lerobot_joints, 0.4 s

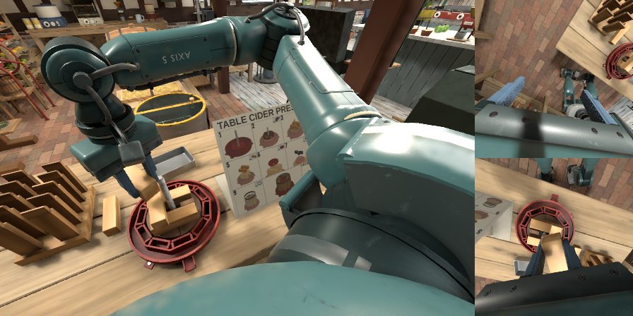R joints 110 34 -96 114 -73 89 69, 377 -96 245, 0 0 -100, -17 99 0, 34. L joints 4 137 18 96 140 -102 17, 334 363 467, 0 0 -100, 0 -100 0, 110. Torso joints 391. Base. Head -46 43. Camera 87 -59 525, 51 -53 -68, -72 -70 0
{"right_j1.pos": 109.7, "right_j2.pos": 34.1, "right_j3.pos": -95.5, "right_j4.pos": 114.5, "right_j5.pos": -72.9, "right_j6.pos": 88.7, "right_j7.pos": 69.5, "right_grip.pos": 31, "left_j1.pos": 4.0, "left_j2.pos": 136.5, "left_j3.pos": 18.2, "left_j4.pos": 95.5, "left_j5.pos": 140.0, "left_j6.pos": -102.1, "left_j7.pos": 17.4, "left_grip.pos": 100, "t1.pos": 391.2, "forward.pos": 0.0, "left.pos": 0.0, "turn_left.pos": 0.0, "pan.pos": -45.8, "tilt.pos": 42.9}

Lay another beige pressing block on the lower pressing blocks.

{"right_j1.pos": 112.5, "right_j2.pos": 48.1, "right_j3.pos": -99.3, "right_j4.pos": 122.3, "right_j5.pos": -73.2, "right_j6.pos": 89.0, "right_j7.pos": 91.0, "right_grip.pos": 0, "left_j1.pos": 4.1, "left_j2.pos": 136.3, "left_j3.pos": 18.0, "left_j4.pos": 96.1, "left_j5.pos": 139.7, "left_j6.pos": -101.6, "left_j7.pos": 17.6, "left_grip.pos": 100, "t1.pos": 394.8, "forward.pos": -0.1, "left.pos": -0.2, "turn_left.pos": 0.0, "pan.pos": -45.8, "tilt.pos": 42.9}
